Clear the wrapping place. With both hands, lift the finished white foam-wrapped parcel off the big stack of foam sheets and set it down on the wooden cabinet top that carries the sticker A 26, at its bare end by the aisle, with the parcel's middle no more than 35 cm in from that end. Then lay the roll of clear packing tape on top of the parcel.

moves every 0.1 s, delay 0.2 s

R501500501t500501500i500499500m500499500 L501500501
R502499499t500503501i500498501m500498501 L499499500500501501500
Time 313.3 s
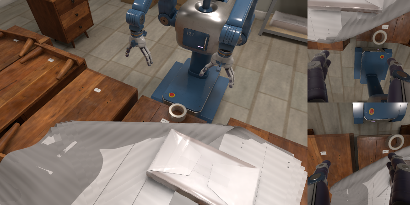C551 R475682480500600500587500451126t500425646i512574647m488574647e512586546 L571673428502600501413501548126t500575645i512426647m488426647e608585497

R503500496499501499500t500506503i500495502m500495502 L496500498501504503500
R505502491497501497500t500502501i500498501m500498501 L492500495501507505500
R507503487496502496500t500507502i500494501m500494501 L489501492502510507500
R508504483495502495500t500500499i500500499m500500499 L486501489502512509500
R510505480495503495500t500510502i500493502m500493502 L484502487502514511500
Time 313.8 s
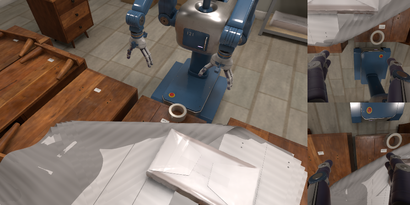C551 R477683476503600497586496450122t500430648i512570648m488570648e512586544 L567673426496600503417495556126t500575645i512426647m488426647e609585494

R511505477494503494500t500499498i500502499m500502499 L484502485501515512500
R511505477494503494500t500504501i500496501m500496501 L484502484500515513500
R510505476494503494500t500497497i500501498m500501498 L485502483499514513500
R510505477494504494500t500500498i500500498m500500498 L486501482498514513500
R510505475493504494500i500500498m500500498 L487501481497514514500
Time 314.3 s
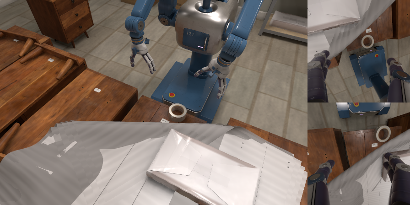C551 R482686462513598486582481446114t500434647i512566648m488566648e512589536 L557674417475596510440477576126t500575645i512426647m488426647e611589482

R511505475493504494500t500502500i500500499m500500499 L488501480497514514500
R511505475493504494500t500510502i500493502m500493502 L490502479496513514500
R510504475493504494500t500501500i500499500m500499500 L491502477494513514500
R510504474493504494500t500505501i500495501m500495501 L493502475493512514500
R510505474493504494500t500499499i500498499m500498499 L495502475492511514500
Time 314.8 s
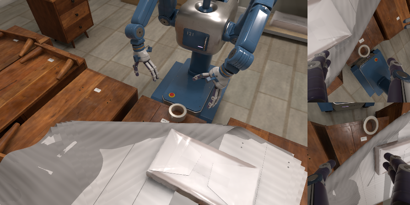C551 R486689449521594475576468443106t500440647i512563648m488563648e511593529 L550675407457589513465470589126t500575645i512426647m488426647e614595470

R510505473493505494500 L497503474491510514500
R509505473493505494500 L498504472490510514500
R509504473492505494500t500509501i500493501m500493501 L501505470489509513500
R509505474492505495500t500503500i500497500m500497500 L503506470488508513500
R509505473493506495500t500509501i500492501m500492501 L506506469486508513500
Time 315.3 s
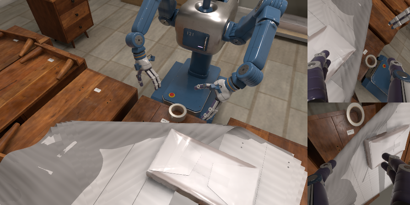C551 R490692434527588462567454442102t500440646i512559647m488559647e510598521 L547677392439578511490478597126t500575645i512426647m488426647e617603458

R510505473493506494500t500500499i500499500m500499500 L509507468485507512500
R509505474493506494500t500507500i500494500m500494500 L513508467485505511500
R508506475493506494500t500498499i500499499m500499499 L515509467484504510500
R508506476493506495500t500508500i500492500m500492500 L518509467483504509500
R508506476493506495500t500496499i500503499m500503499 L521510467482503507500
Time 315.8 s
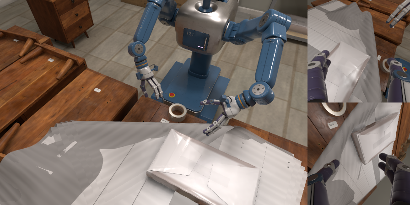C551 R494695419530580448556441442087t500448646i512552647m488552647e510604513 L551681375424565502504502600126t500575645i512426647m488426647e622614448

R508506477494506494500 L524511468481502506500
R507506477494507494500 L527512469480501505500
R507507478494507495500 L530513470481500504500
R507507479494507495500 L532513471481499503500
R507507480495506495500 L535514473480499501500
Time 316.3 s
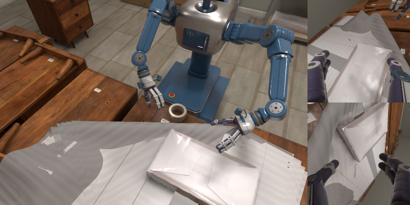C551 R497699405530570436542430443093t500444646i512555646m488555646e511611506 L564688354416552485507538592126t500575645i512426647m488426647e628626441

R507507482495506495500 L537514474480498500500
R506507483495507494500 L539514476480498499500
R506508484495507494500 L541514478480497497500
R506509485496507495500 L542514480481497496500
R506509486496507495500 L544514481481496495500
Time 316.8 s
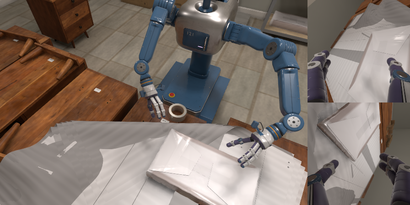C551 R499702395529563427530422445093t500444646i512555646m488555646e511618501 L580695340416544468505565576126t500575645i512426647m488426647e635638437

R506508487497507495500 L544514484482496494500
R506509488497507495500 L545513486481496492500
R506509490497506495500 L544511490483496491500
R506509491497506495500 L545510492483496491500
R505509493498506496500 L541508494485496491500
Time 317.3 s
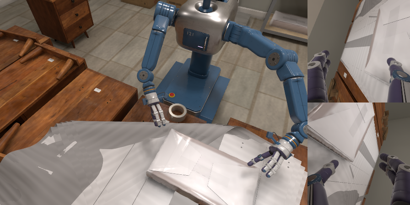C551 R501707387525556421516417446093t500444646i512555646m488555646e512625496 L602703329422539450509585552126t500575645i512426647m488426647e642648436

R505507495498505497500 L534506496488497492500
R505505497499503497500 L526504499491497494500
R504503499499502498500 L518502501494498496500
R502502501 L511500503496498497500
R502500502 L505499505
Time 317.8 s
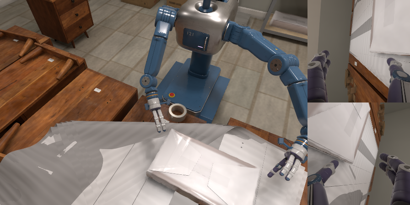C551 R502711383521553418507415448093t500444646i512555646m488555646e513629494 L619706324429535439518593533126t500575645i512426647m488426647e646655436

hold
R502499503
hold
hold
hold
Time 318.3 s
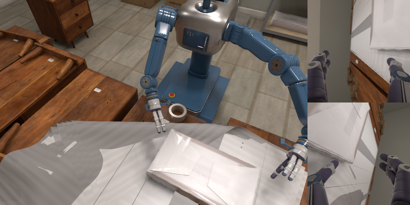C551 R502711382521552418507415448093t500444646i512555646m488555646e513630494 L620707324430535438518593532126t500575645i512426647m488426647e647655436

R502498504 L500497505500500500500
hold
hold
hold
R502500503
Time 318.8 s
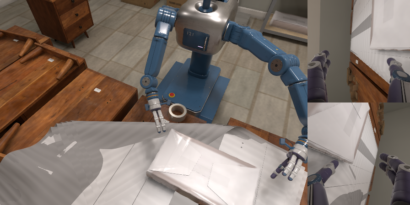C551 R502711383521552417507415448093t500444646i512555646m488555646e513629494 L619706324430535438518593532126t500575645i512426647m488426647e647655436

R502503503e492519494 L500501505e490519495
R502509503e492525494 L500508505e490525495
R502516503e492532494 L500515505e490532495
R502522503e491537494 L501521505e490538495
R502526503e491540493 L501525504e489542494
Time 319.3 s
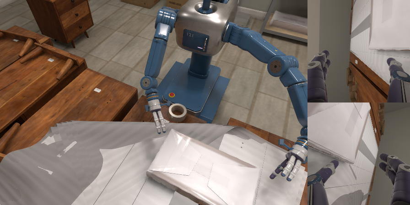C551 R502716383521552418507415448093t500444646i512555646m488555646e513633494 L619712324430535438518593533126t500575645i512426647m488426647e647659436

R502526503e491540493 L500524504e489541494
R501523502e491538494 L500521504e490538495
R501520503e492536495 L501519505e491536496
R502520503e492536495 L501519505e491536496
R502521503e493536495 L500519505e491536496
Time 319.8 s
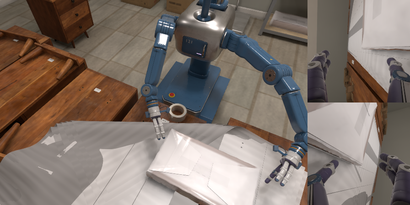C551 R502728382521552418507415448093t500444646i512555646m488555646e513646493 L619723324430535438518593532126t500575645i512426647m488426647e646672436

R502521502e493536495 L500519504e491536496
R502521503e492536495 L500520504e491537496
R502520503e493535495 L500519505e491536496
R501521503e493535495 L500519505e492535496
R501520502e493535495 L500518505e492535496
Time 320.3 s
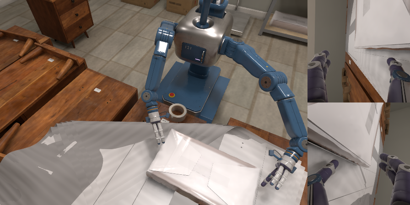C551 R502740382521552418507415448093t500444646i512555646m488555646e513657493 L619736324430535438518593533126t500575645i512426647m488426647e646683436

R501520502e493535495 L500518504e492535496
R502516503e494532496 L500515504e493532497
R502510503e494526497 L500509504e493526497
hold
hold
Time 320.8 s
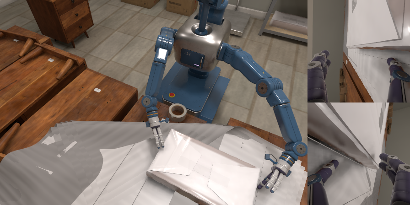C551 R502748382521552418507415448093t500444646i512555646m488555646e513667494 L619744324430535438518593533126t500575645i512426647m488426647e646693436

hold
hold
hold
R505501499500499499500 L496499506500501500500
R509502496501498497500 L492499507
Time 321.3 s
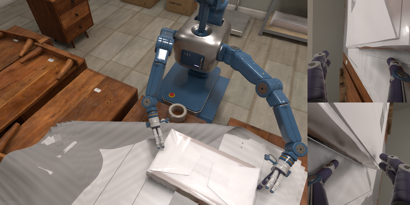C551 R502748382521552418507415448093t500444646i512555646m488555646e513667494 L619744324430535438518593533126t500575645i512426647m488426647e646693436

R511503494502497496500 L489499507500502501500
R512503494502496497500 L488499508501502501500
R510503495501497497500t500498500 L490500508501502501500
R508502498500497498500 L492499507
R507501500499498498500t500496500 L493499506500502501500
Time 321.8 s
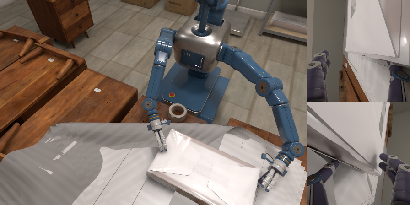C551 R507749378528553420505416446092t500446646i512555646m488555646e512672492 L614744327427535441518593532126t500575645i512426647m488426647e645691436

R509501500499498498500 L493499506501502501500
R510502499499497497500 L492499507501502501500
R511503499t500498500 L490498508501502502500t500498501
R511503498499498497500 L489498508502502503500t500497501
R513503498499498496500 L488499507t500495502
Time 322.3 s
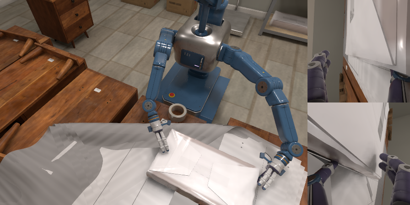C551 R508749378532554422507416446095t500443645i512555646m488555646e510674491 L612744328425535444520593531126t500578644i512426647m488426647e645690436

R513503498499498495500t500500501 L487499507503501504500
R514504497499498495500t500501501 L486499508503501504500t500494503
R515504497t500502502 L485500508503501505500t500492504
R515504497498499494500t500504502 L485499508503501505500
R516505496498498494500 L485500507503501506500t500490504
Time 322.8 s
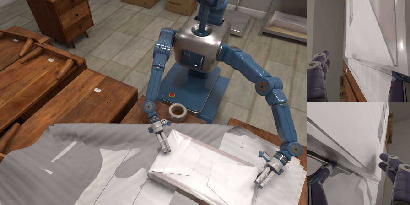C551 R510748377535554424509417445098t500439644i512555646m488555646e510675491 L610744330423536447522593530126t500579644i512426647m488426647e644690436

R516504496t500507502 L484498507t500490504
R515499497498500493500 L486493507t500489505
R514493498497500493500t500509503 L488487507504499506500t500489505
R514489500497499493500t500510503 L492484508t500487505
R513487504497499493500t500513503 L494483510503498506500t500485506
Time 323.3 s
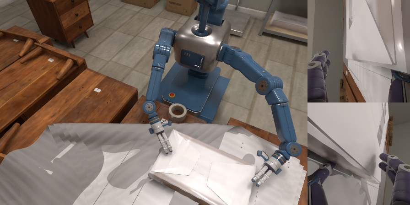C551 R512747376539554425510417445102t500436644i512555646m488555646e509676491 L608742331422536449523593530126t500581643i512426647m488426647e645688436

R512487508498499493500t500517503 L496485513t500484506
R512489510498498494500t500520503 L498487516t500484506
R513491511498497494500t500521503 L500490518503497505500t500483506
R513492512498497494500t500522502 L501491520t500483506
R513494513499497493500t500523502 L501493520
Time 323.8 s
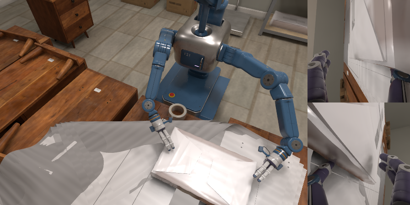C551 R514744379545552427510416447101t500436645i512555646m488555646e510672492 L610739335422535448522593530126t500577644i512426647m488426647e651681440

R512496513499497494500t500523502 L502496521502498505500
R512498512498497494500t500522501 L501498520t500486505
R512500511498497494500t500521501 L501500519
R511502509499497495500t500520501 L501502517503499504500
R510504508499498495500 L500504515t500489503
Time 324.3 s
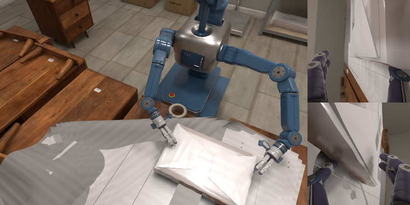C551 R518745386553549431510415448093t500444646i512555646m488555646e510670493 L613739343423535446521593530126t500572647i512426647m488426647e662678447

R508506505 L499506512t500490503
R506508504499500496500 L498507509t500492503
R500504504499501498500t500514500 L503504504502498504500
R494498506499504499500t500512500 L509499500502497503500t500493502
R487495509499507501500t500508500 L516497496501495502500t500495501
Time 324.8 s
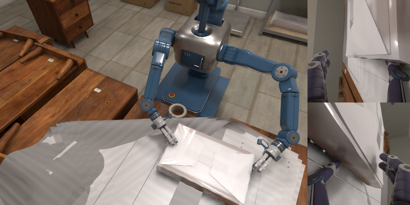C551 R519749388555548432509415448086t500451646i512555646m488555646e509672492 L615744346423535446520593531126t500571648i512426647m488426647e664680448

R482495511499508503500t500505500 L521498494500495500500t500499500
R481498510499509504500t500501500 L521498492500495499500t500508497
R481499507500509505500t500493500 L518498490500495499500t500509497
R483499500500509505500t500488499 L510498485500495499500t500508497
R485499491500508505500t500489499 L503498481499496499500
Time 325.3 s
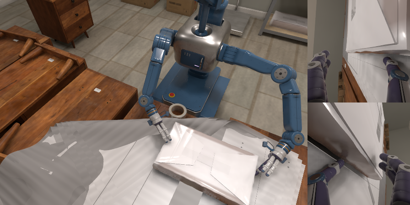C551 R508748392541551424507415447084t500454646i512555646m488555646e509665495 L624744340428535440517593533126t500572647i512426647m488426647e664682447

R487500483500507504500t500492499 L495498477499496499500
R488501479500506504500 L490498476499497499500
R491501480500505503500 L488499478500498499500
R494500482500504503500 L488499482
R497500488t500498500 L491499489
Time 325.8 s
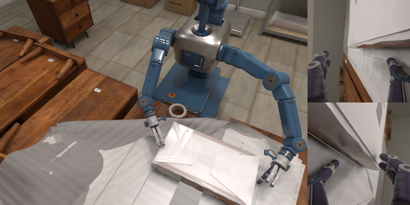C551 R502749383530553421507416446092t500446645i512555646m488555646e508669493 L620744328431535437517593533126t500575646i512426647m488426647e650687438

R499500493 L494498495
Rt500497500 L498497499
L500498502
Rt500497500
hold
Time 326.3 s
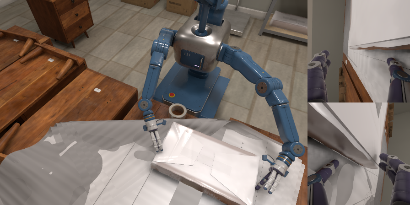C551 R500749379527554420507416446093t500445646i512555646m488555646e507673492 L617744324431535437517593534126t500575646i512426647m488426647e645692436

Rt500497500
L500498503500499500500
R504501502t500502500i500497500m500497500 L498498503
R507501501500500501500t500506501i500494501m500494501 L493499504500500500500
R511500500501499501500t500502500i500498500m500498500 L489499504500501500500
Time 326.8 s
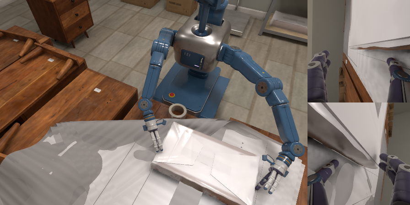C551 R501749378527554420507416446091t500446646i512554646m488554646e507673492 L616744324431535436517593534126t500575646i512426647m488426647e645691436

R514498500501499502500t500499499i500501500m500501500 L487499504500502500500
R513498500t500497499i500502500m500502500 L488499505500502500500
R510498501500499500500 L491499506500502501500
R508499501 L493498506500502501500
R508499501500498500500 L492498507
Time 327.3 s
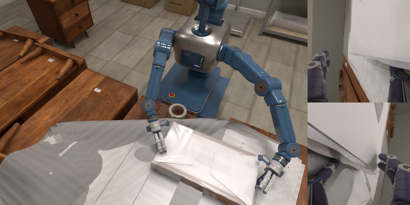C551 R505749377526556421509417444091t500445645i512553647m488553647e511673491 L611744324429535439517593533126t500575645i512426647m488426647e643690435

R510499501 L491498507501502502500
R511499500499498499500t500503501 L490499508
R512500499499498498500 L488499508502502503500
R512501499500499497500t500506502 L487499508
R513501499501499496500t500508502 L486500508503501504500t500498501
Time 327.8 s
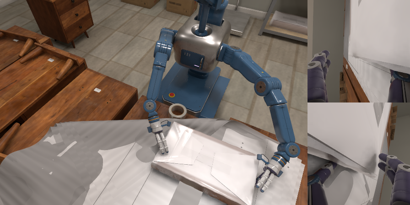C551 R507748376528557423513418444096t500440644i512553647m488553647e511674491 L609744326427535441520593531126t500577644i512426647m488426647e643690435

R514501498t500510502 L486500508503501505500
R515502497501499495500t500512502 L484500508503501506500t500497502
R515502496501499495500t500513502 L484500508503501506500
R515502496501500494500t500515502 L483500509504501506500t500496502
R516502496501500493500t500516503 L483500509504501507500t500495502
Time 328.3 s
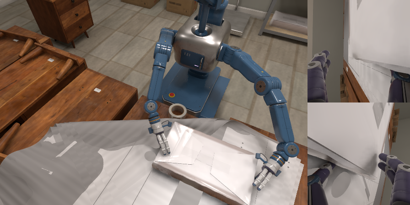C551 R508748375530560426515420442097t500439644i512553647m488553647e510676490 L607744327426536443522593530126t500578644i512426647m488426647e642689435

R517502496501500493500t500518503 L482500509t500494503
R517502496501500493500t500519503 L482501508504500508500
R518502496501501493500t500521502 L482500508505500508500t500493503
R518503496501501493500t500523502 L481501509505500508500t500491504
R518502497t500524502 L480501509505500509500
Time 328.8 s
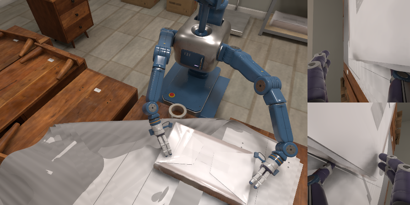C551 R510749373533563430515423438098t500438644i512553647m488553647e509681489 L605744328424537446524593529126t500578644i512426647m488426647e642688435

R518501497499501493500t500525502 L481500509505500509500t500491504
R518501497t500526502 L482500508t500490504
R516499498t500527502 L483498507t500489504
R515497499t500528502 L485496507
R514494499t500528501 L487494506t500488505
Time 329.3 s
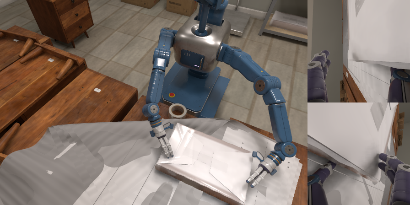C551 R512749372535564432515425436096t500440645i512553647m488553647e509684489 L602744330423537448525592529126t500578644i512426647m488426647e641687435

R513490500t500528501 L488490506t500487505
R512486500t500528500 L488487506t500486506
R512483501 L489483506t500484506
R511482502t500528499 L490481506t500482507
R511482503 L491481506t500480508
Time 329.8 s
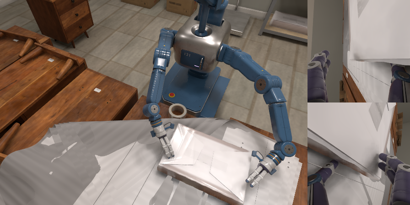C551 R513746371536564432514424437091t500445646i512553647m488553647e510682489 L601742330423537448524592530126t500582643i512426647m488426647e642685436

R510483502 L491483506t500479508
R510485502 L492484505t500479508
R510487502 L492486505503499507500t500480507
R510490503t500523499 L492489505t500481506
L492491505
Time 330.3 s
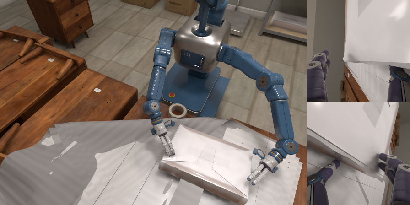C551 R513741371536563431513423437089t500447646i512553647m488554647e510679490 L601736330422535449522593530126t500575646i512426647m488426647e643682437

R508494504499501496500m500499500
Rt500522499
Lt500486504
Rt500520499 Lt500487504
hold
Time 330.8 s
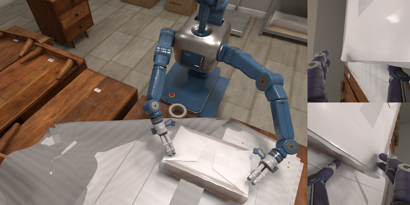C551 R514741371536563431513423437087t500449646i512553647m488553647e511679490 L600736330421535449521593531126t500572647i512426647m488426647e642682437

Rt500518499 Lt500488503
Rt500517499
Rt500515499 Lt500488504
Rt500513499 Lt500487504
Rt500512499
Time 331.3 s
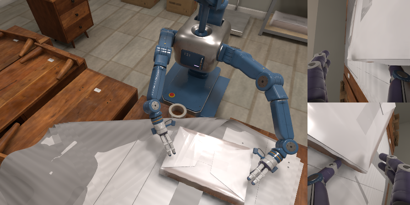C551 R514740371536563431512423437084t500452646i512553647m488553647e511679490 L600736330421535449521593531126t500575645i512426647m488426647e642682437

Rt500511499
Rt500510500
R506497504t500507500i500502500m500502500
R506499504498501497500t500506500 L496494505
R506501504497502497500t500504501i500503500m500503500 L496495505
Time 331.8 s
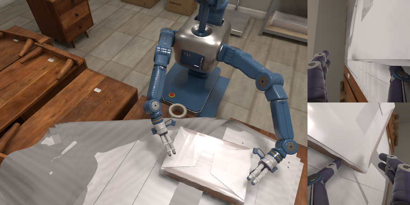C551 R514740371536562431512423437086t500450646i512553647m488553647e511679490 L600736330421534449520593531126t500575645i512426647m488426647e642682436

R506503503t500502501 L496496504
R506505503498501497500t500499501i500503500m500503500 L496498504
R505507503497501496500t500498501 L496500504
R505507503t500495501i500503500m500504500 L496500504
R505507503497501497500t500494501 L496499503
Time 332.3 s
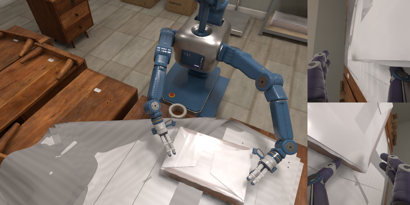C551 R514741371536560429510421439093t500447646i512557647m488557647e511679490 L600738331421534449520593532126t500575645i512426647m488426647e642683436

R505507503497501497500t500492500i500503500m500503500 L496500503
R505508504t500493500m500502500 L496500504
R505507504498501497500t500494500 L496500505
R505507504t500496500 L496500504
R505508504 L496500504
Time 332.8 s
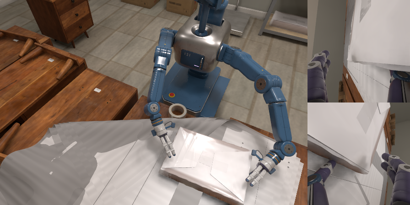C551 R514745370537558427509420441107t500436646i512560647m488560647e510681489 L600741330421534449520593532126t500575645i512426647m488426647e641686435

R505508504 L495500504
R505508504t500501500 L495500504t500489504
R505507504t500503500 L494500504
R505508504 L493499504t500492503
R505509503t500504501 L491498505t500494502
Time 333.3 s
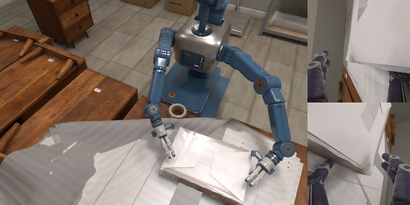C551 R514747371537558427509420441110t500433645i512560647m488560647e510683489 L600743331421534449520593532126t500570647i512426647m488426647e641687435

R505508503t500503501 L490498505t500495502
R506508502t500503501 L489498505t500496501
L489498506t500497501
R507507501 L489498506t500497501
R507507501 L490499505
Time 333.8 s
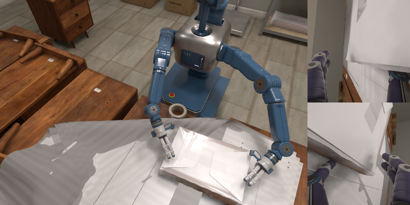C551 R514749371536559428509420440105t500438645i512560647m488560647e510683489 L598743332421534449521593531126t500573646i512426647m488426647e641685435

L491499505t500496501
L492499505t500497501
hold
hold
R506504501497501496500 Li500502501m500502501
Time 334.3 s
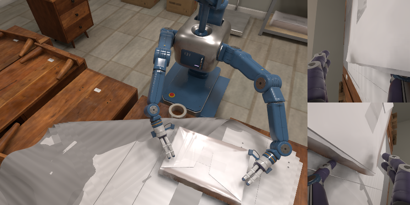C551 R514749371536559428509420440104t500439645i512560647m488560647e510683489 L597743332421534449521593531126t500575645i512426647m488426647e641685435

R505502501498503495500 Lt500492503i500506502m500506502
R503500500498505493500t500499502 L493499504503498503500t500484505i500512504m500512504
R502499501498506491500 L492499504503499502500t500482505i500512503m500512503
R500500502498508488500 L491498505503499501500t500475506i500515504m500515504
R500502502499509487500t500503501 L491497505504499501500t500477505
R500503502499510486500t500504501 L490496505504499501500t500478505i500509502m500509502
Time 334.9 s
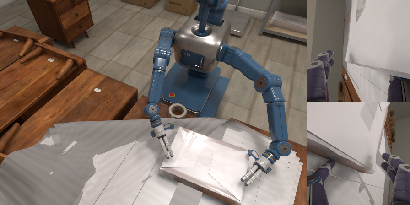C551 R512748371536556425500420440108t500435646i512560647m488560647e509682489 L597744332422536449522592532116t500570647i512437650m488437650e640684436

R500503502499510485500t500505501 L490496505503500501500t500482504i500504501m500504501
R499503503500511484500 L489496506503500501500t500482503i500503500m500503500
R500503502500512484500t500505501 L489496505504499501500t500485502i500501500m500501500
R500502503499513483500t500504500 L489497505504499500500t500484502i500501500m500501500
R500502503499513483500t500504500 L489497506504500500500t500486502i500499500m500499500
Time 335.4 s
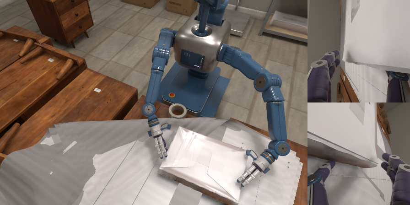C551 R508749371533550420472424441106t500437646i512560647m488560647e508680490 L595745333424542450528590534097t500561650i512448652m488448652e639682436

R500502502499513483500 L489497507504500500500t500485502i500501500m500501500
R500501502499513482500 L489497507504500501500t500487502i500499500m500499500
R501501502499513482500 L489497507504499501500t500486502i500501500m500501500
R502501502499513483500t500501501 L490498506504499500500t500488502i500499500m500499500
R503500502499512484500t500500501 L491498506504500500500t500487502i500501500m500501500
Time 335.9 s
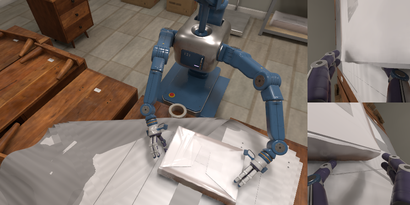C551 R503751373528543414445434449103t500440645i512560647m488560647e507679490 L593747333427548452534587536095t500559650i512448652m488448652e638681436

R503501502499512484500t500498501 L491498506504500501500t500485502i500502500m500502500
R503500501498511486500t500497500 L492499507504499502500t500482500i500509498m500509498
R503499501498511487500t500495500 L492499507t500479498i500510498m500510498
R504499501499510488500t500493499 L492498506503499503500t500479497i500509497m500509497
R505498501499508489500t500491499
